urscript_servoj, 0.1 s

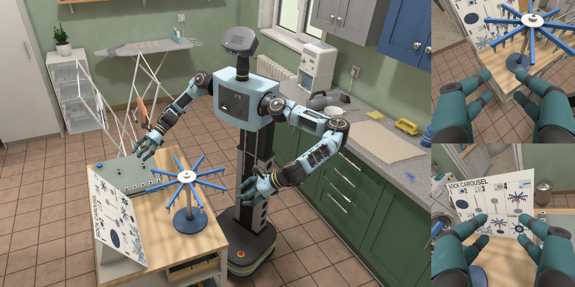R joints 28 35 -37 123 4 -77 157, 574 -165 298, 87 0 -50, -17 -94 -29, 46, tips 19 -31 131, 19 31 131, -19 31 131, -19 -31 131. L joints 51 93 -54 97 137 -62 21, 477 369 330, 38 -67 -64, -87 -49 0, 34, tips 18 25 131, 19 -25 131, -19 -25 131, -19 25 131. Torso joints 853. Base. Camera 1160 881 1155, -59 -57 -57, -69 73 -1
servoj([0.4911, 0.6065, -0.6398, 2.1459, 0.0703, -1.3514, 2.7460]) # right
rq_move(151) # right
set_thumb([0.019, -0.031, 0.131]) # right
set_index([0.019, 0.031, 0.131]) # right
set_middle([-0.019, 0.031, 0.131]) # right
set_ring([-0.019, -0.031, 0.131]) # right
servoj([0.8987, 1.6254, -0.9497, 1.6956, 2.3949, -1.0894, 0.3678]) # left
rq_move(177) # left
set_thumb([0.018, 0.025, 0.131]) # left
set_index([0.019, -0.025, 0.131]) # left
set_middle([-0.019, -0.025, 0.131]) # left
set_ring([-0.019, 0.025, 0.131]) # left
set_torso([0.853])
set_base([0.000, 0.000, 0.0000])

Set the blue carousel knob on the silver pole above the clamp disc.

servoj([0.3269, 0.5376, -0.4314, 2.0886, -0.0311, -1.3031, 2.7369]) # right
rq_move(150) # right
set_middle([-0.019, 0.032, 0.131]) # right
set_ring([-0.019, -0.032, 0.131]) # right
servoj([0.8991, 1.6247, -0.9490, 1.6952, 2.3935, -1.0900, 0.3693]) # left
rq_move(176) # left
set_middle([-0.019, -0.024, 0.131]) # left
set_base([0.000, 0.000, 0.0002])
